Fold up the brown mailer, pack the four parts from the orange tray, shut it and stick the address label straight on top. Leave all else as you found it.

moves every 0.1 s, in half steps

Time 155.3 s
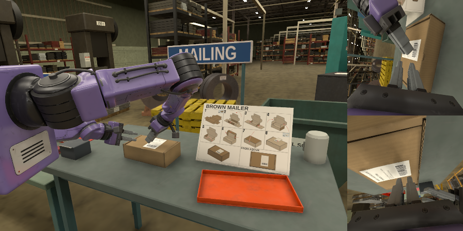C515 R466593489445577534447500415012e503511397 L452586485571540557478591464016e330566441

hold
hold
hold
R523504521
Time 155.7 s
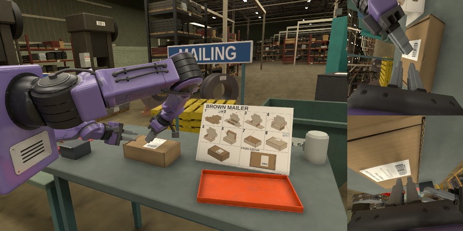C515 R466593489445577534447500415012e503510397 L452586485571540557478591464016e330566441

R546508541
R566512560
R568516561
R548526542
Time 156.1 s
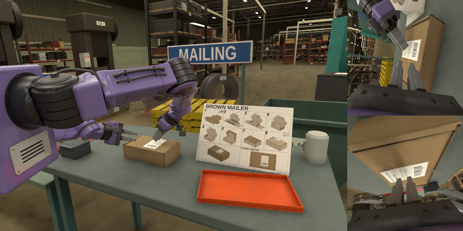C515 R475594497445577534448500415012e499514404 L452586485571540557478591464016e330566441

R525534521
R505528503
R501516498
hold
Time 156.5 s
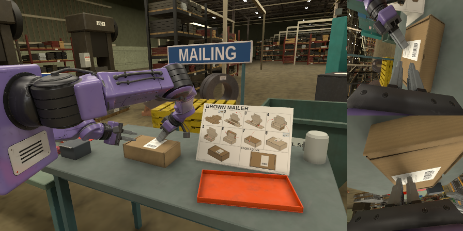C515 R478597500445576535447501415013e497518407 L452586484571540557478591464016e330566441

hold
R501488498 L492494512500500500540
R503460495498500499540 L480482517500500500540
R511434474498500499540 L471474521500500500540
